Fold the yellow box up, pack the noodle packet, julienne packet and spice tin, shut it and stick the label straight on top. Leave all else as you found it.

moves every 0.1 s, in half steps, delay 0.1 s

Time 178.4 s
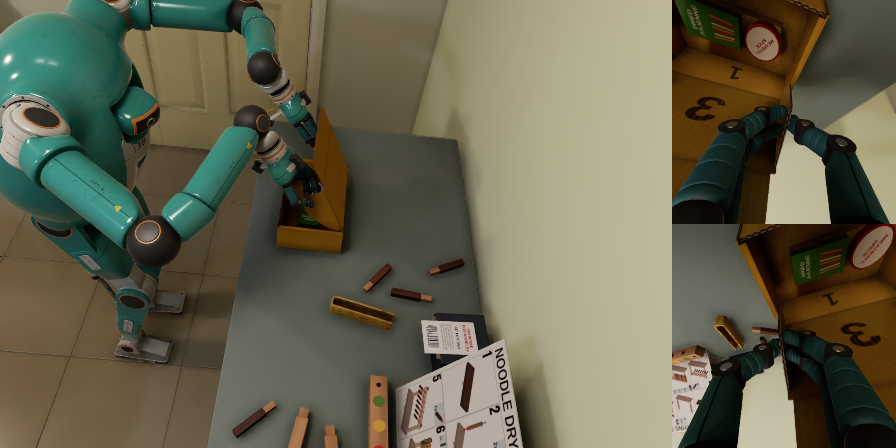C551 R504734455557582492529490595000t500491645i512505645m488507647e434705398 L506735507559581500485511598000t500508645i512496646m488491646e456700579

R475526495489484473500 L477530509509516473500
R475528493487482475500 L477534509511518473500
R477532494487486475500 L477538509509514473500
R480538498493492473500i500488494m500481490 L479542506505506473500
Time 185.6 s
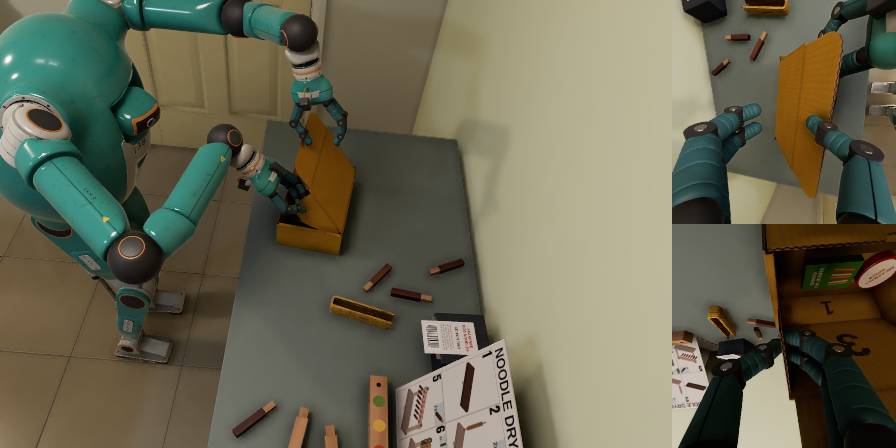C551 R500739454570571493515495599000t500492645i512505645m488507646e428708391 L508709479527593475406531514049t500533645i512467647m488467646e457685553

Rt500499500i500501500m500501500
Rt500498500i500502500m500502500 Lt500502501
Rt500497500i500503500m500503500 Lt500503501
Rt500496500i500504500m500504500
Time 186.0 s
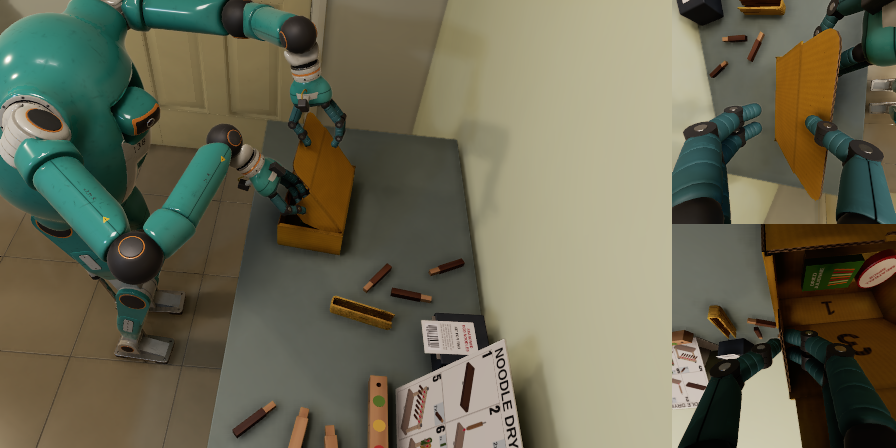C551 R500739454570571493515495599002t500489645i512508646m488509647e428708391 L507710479526593475406531517048t500533645i512467647m488467646e457686553

Rt500488500i500513500m500513499
Lt500502500
Ri500510501
Rm500504500
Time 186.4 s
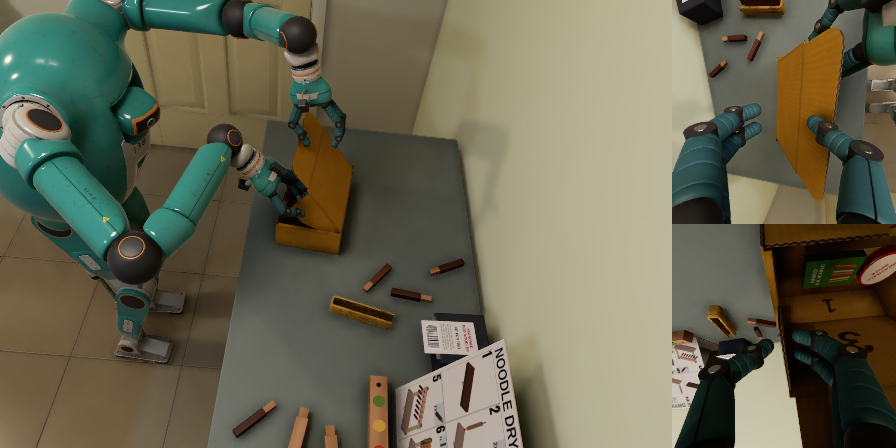C551 R500739454570571493515495599023t500479645i512518646m488520646e428708391 L507710479526593475406531517050t500535646i512467647m488467646e457686553

hold
hold
Lt500500499
Lt500500499
R496498500
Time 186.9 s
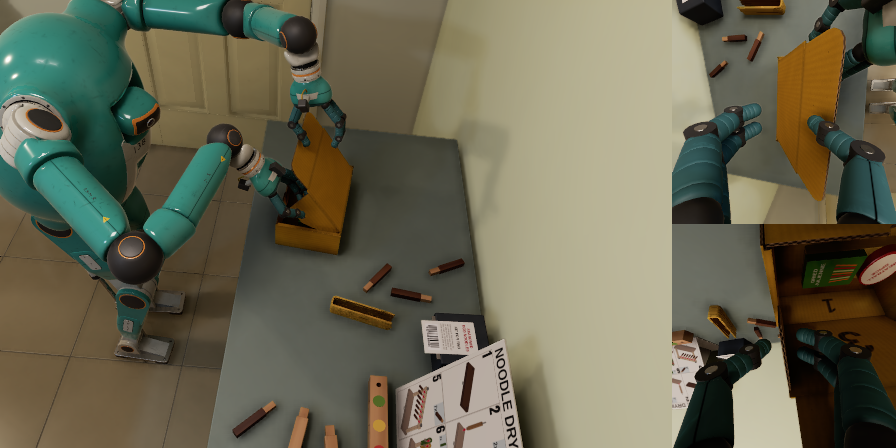C551 R500739454570571493515495599027t500477645i512522647m488522646e428708391 L507710479526593475406531517051t500535645i512467647m488467646e457686553

R482486502 Lt500500501
R468472500 Lt500499501
R458468487
R456474469498504500500
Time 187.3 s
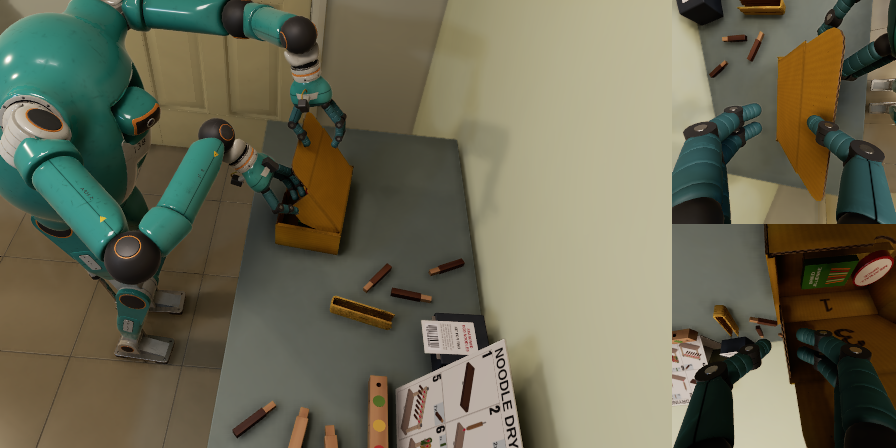C551 R495735454570571494515495599027t500477645i512522647m488522646e427706390 L507710479526593475406531517050t500534646i512467647m488467646e457686553

R457486440498508500500
R461492424500512502500
R468498433511514505500
R479504456523518509500
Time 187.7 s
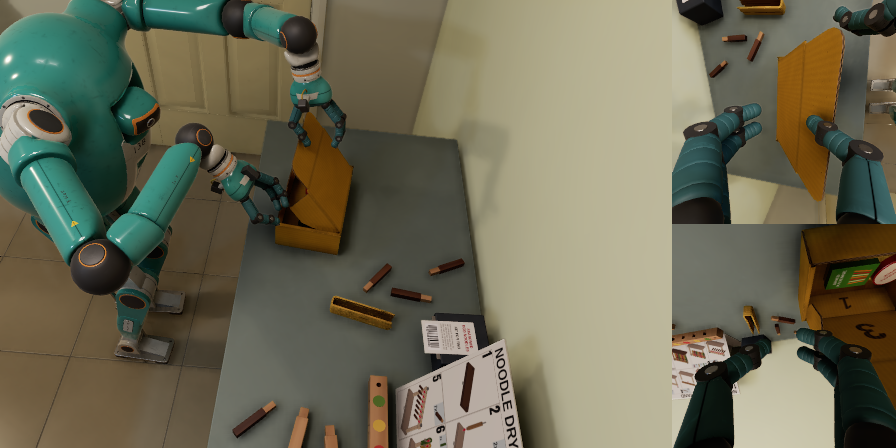C551 R487731442570571489520495598027t500477645i512522647m488522646e417701381 L507710479526593475406531517049t500534646i512467647m488467646e457686553

R490510481538522514500
R500512500548524515500
R503512508552524516500
R501512508552524516500e474504487
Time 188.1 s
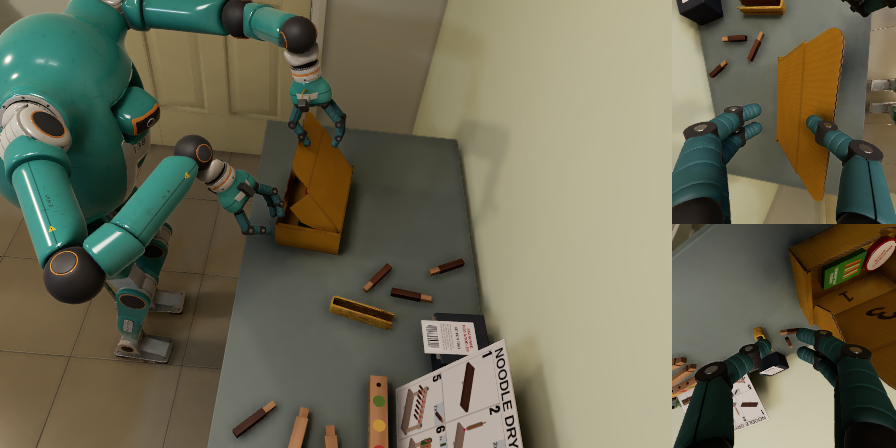C551 R484734437561579502539468587027t500477645i512522647m488522646e408700375 L507710479526593475406531516049t500534646i512467647m488467646e457686553

R499512508552524516500
R501512508552524516500
R501514508552524516500
R501514508552524516500
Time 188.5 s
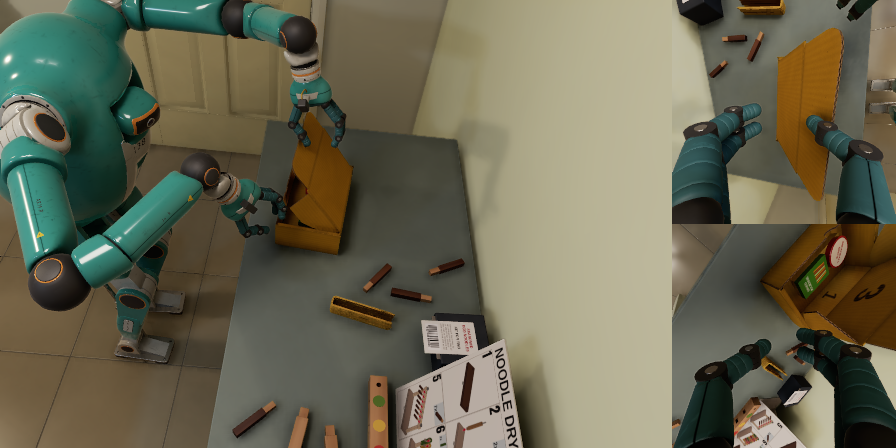C551 R484736440553581524558444559027t500477645i512522647m488522646e403702373 L507710479526593475406531516049t500534646i512467647m488467646e457686553

R501514508554524516500
R499514508554524516500
R499514508552524516500
R499514508552524514500 Lt500501499
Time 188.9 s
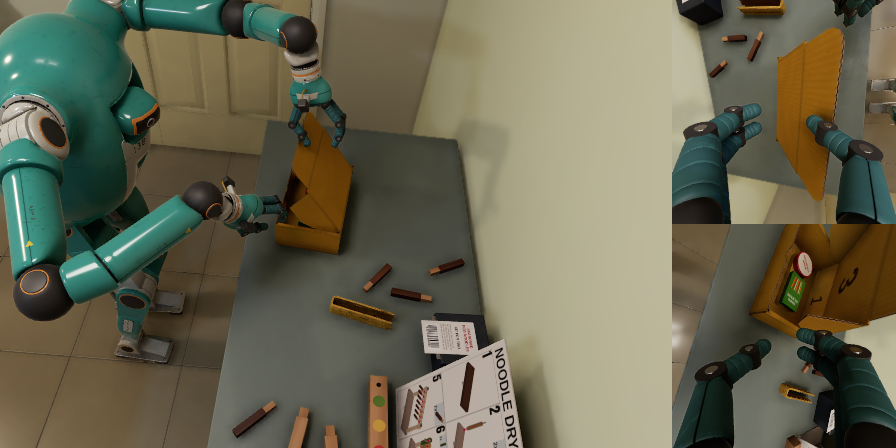C551 R484739442550573546573435522027t500477645i512522647m488522646e396707371 L507710479526593475406531517049t500534646i512467647m488467646e457686553

R499514508552524514500
R499516510552524516500
R499516510552524516500
R499516510552522516500
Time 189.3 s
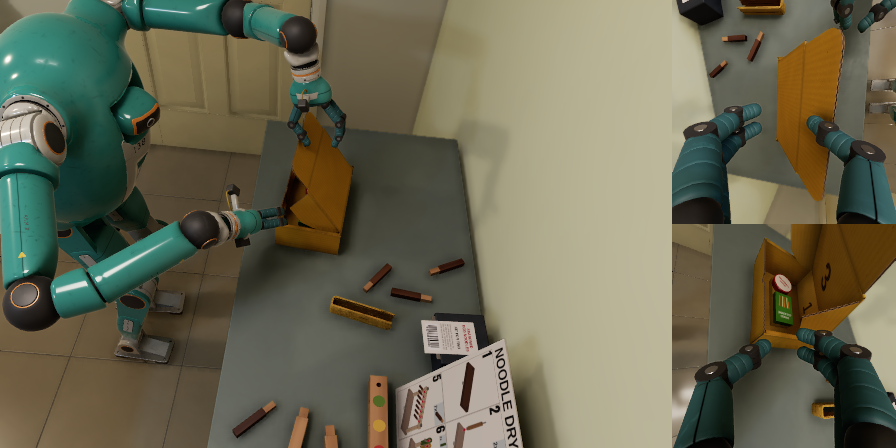C551 R484742444553559561580442487027t500477645i512522647m488522646e389715370 L507710479526593475406531517050t500534645i512467647m488467646e457686553

R499514510552524516500
R499514510552524516500e467552512 Lt500500501
R497516512552524514500e468556516
R499516512552524514500e466560520 Le501496506
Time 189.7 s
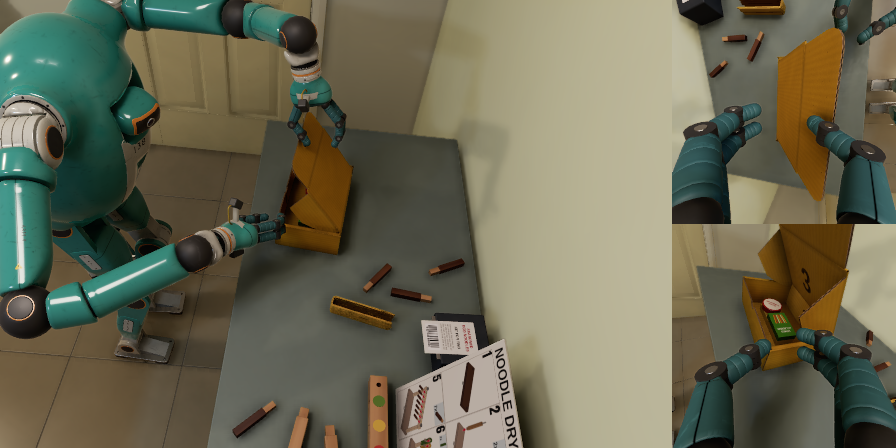C551 R484745447559539571581465453027t500477645i512522647m488522646e382727372 L507710479526593475406531517050t500534645i512467647m488467646e457686553

R499516512552524516500
R499510510548522515500
R499508506529514509500
hold
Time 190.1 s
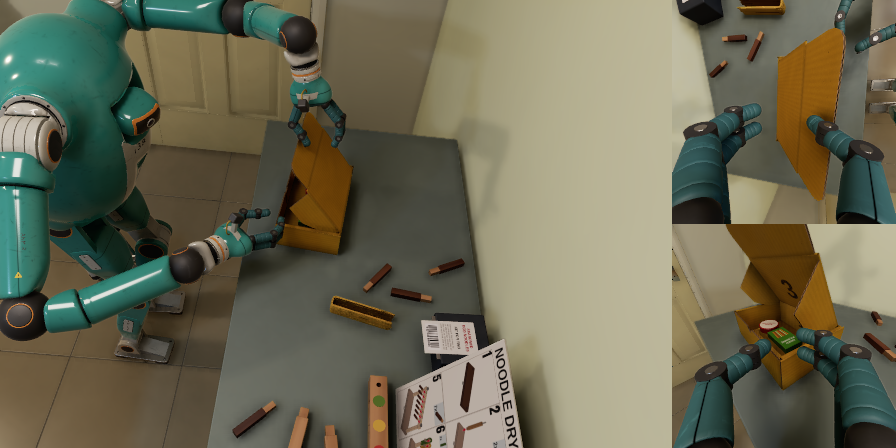C551 R483748449569517570571499430027t500477645i512522647m488522646e375739377 L507710479526593475406531517050t500534646i512467647m488467646e457685554

hold
hold
R506504521
R513508543500498500500
R517510548
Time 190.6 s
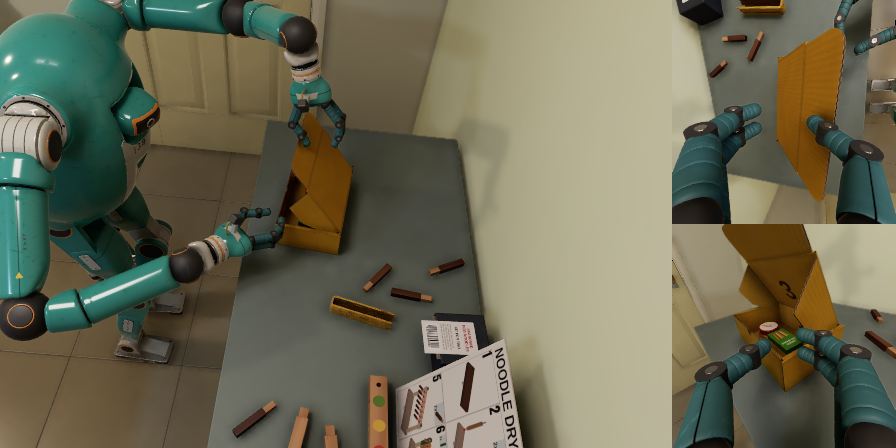C551 R484748450570516570571500429027t500477645i512522647m488522646e376740378 L507710479526593475406531517050t500534646i512467647m488467646e457685554

R517512546
R514514533
R508518517
R507522507
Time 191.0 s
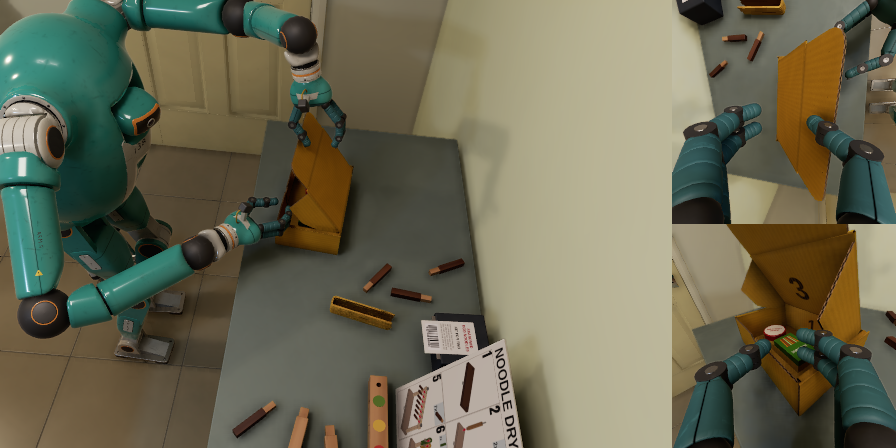C551 R488751460569516570571500430027t500477645i512522647m488522646e384739379 L507710479526593475406531516050t500534646i512467647m488467646e457685554

R504522502
R502516500
Rm500500501
hold
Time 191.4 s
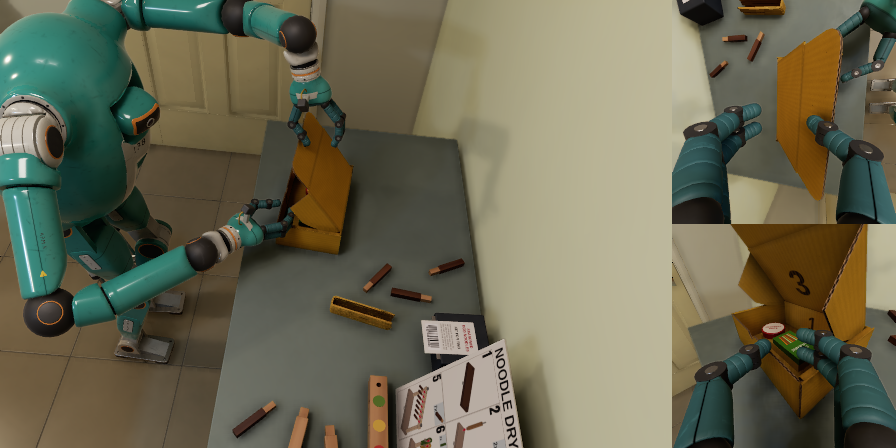C551 R489753461570515570571499430027t500477645i512522647m488522646e385743382 L507710479527593475406531516050t500534646i512467647m488467646e457685554

hold
hold
R498514500502498504500m500501500
hold
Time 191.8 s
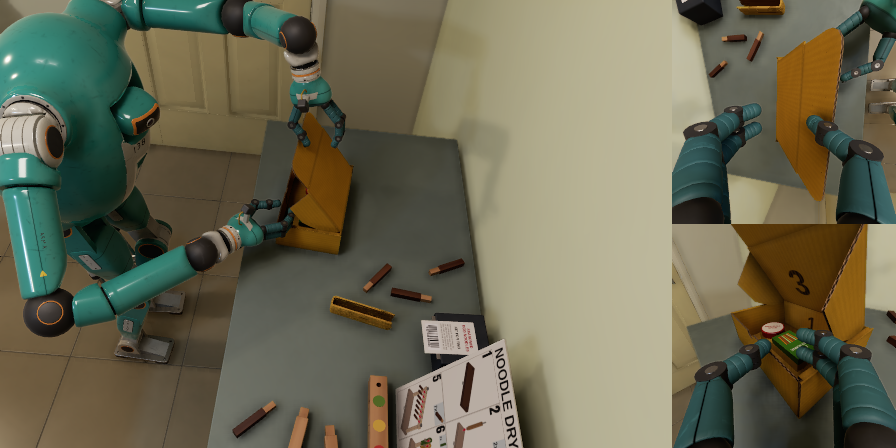C551 R489754461570515570571498430027t500477645i512522647m488521647e385742381 L507711479526593475406531517050t500534646i512467647m488467646e457685554

Rm500502500 Lt500500499
L500500500
R500518500 L492506499
R500522500m500502501 L482512498500498500500t500501500
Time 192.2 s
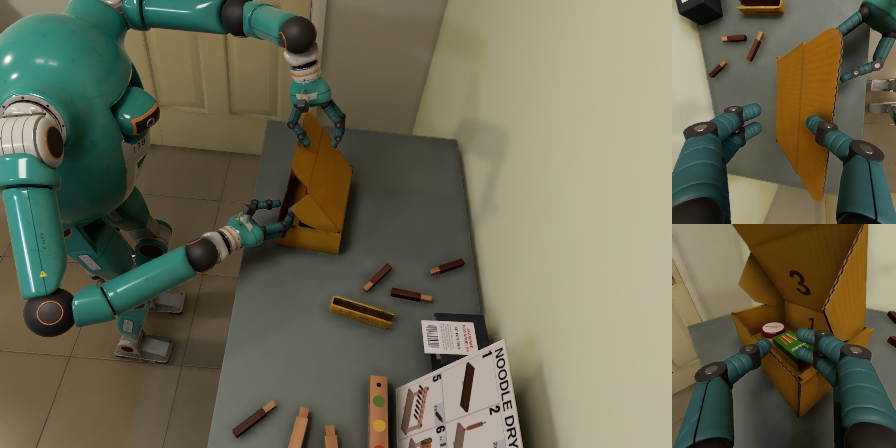C551 R489754461569515570571498430027t500477645i512522647m488521646e385743382 L507711479526593475406531517049t500534645i512467647m488467646e457685554

L477516496
Rm500503501 L477516496500498500500t500502501
R500522500 L475520497502498500500
L474528499504498498500
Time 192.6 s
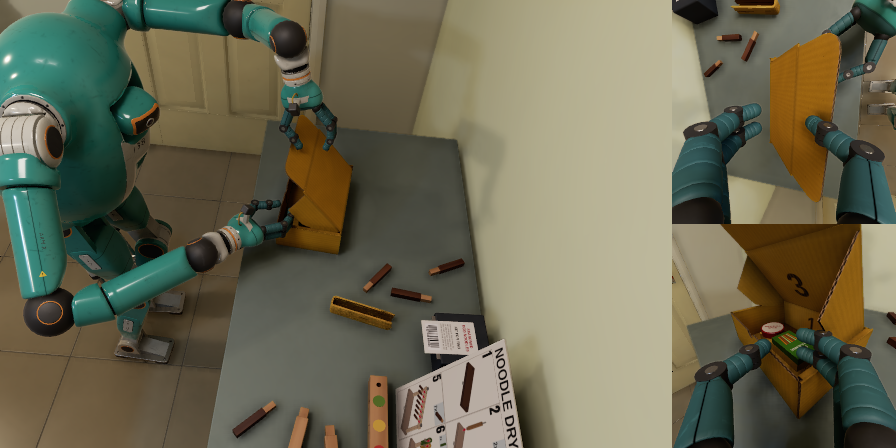C551 R489754461570515570571497430027t500477645i512521647m488521647e384744382 L503713479527593475406531515048t500533645i512467647m488467646e457688556

Ri500502500 L478538498506496497500t500504501
L484546500508496497500t500506501
Ri500504501 L492552499506498495500t500507501
Ri500505501 L502554500504500496500t500508502
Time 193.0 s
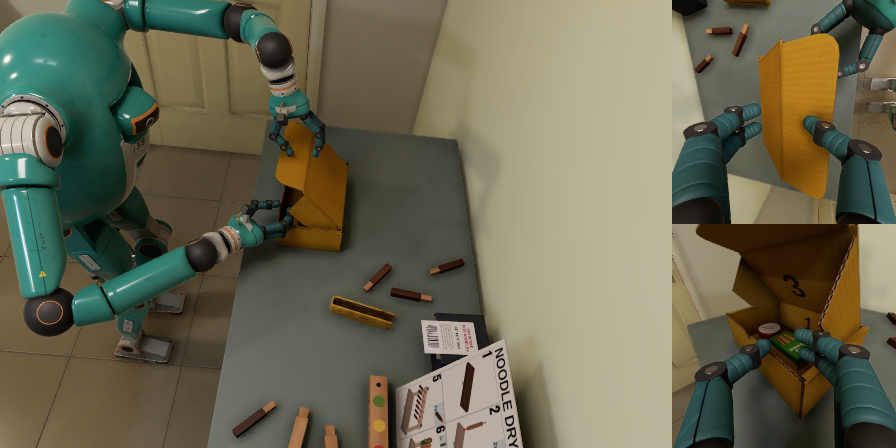C551 R489754461570515570571497430027t500477645i512519646m488523647e384744382 L497720479529593479407533514045t500530645i512467647m488467646e458693558

Rm500499500 L514552498504500496500t500509502
Ri500506501 L522548496504500496500t500509502
Ri500506501 L534540494504498496500t500507501
L540532494
